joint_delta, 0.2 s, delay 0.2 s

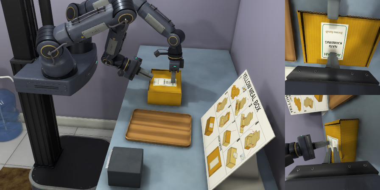R joints -16 70 13 125 31 -85 -115, 474 -23 906, 91 2 -42, -42 -1 -91, 6. L joints -31 73 -23 58 3 57 22, 588 -13 887, 1 0 -100, -2 100 0, 0. Torso joints 579. Base. Camera 576 -1299 1593, -9 84 -53, 99 12 2

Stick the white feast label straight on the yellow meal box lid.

R581335493589478635463502 L480468499562500476505500 B500500500
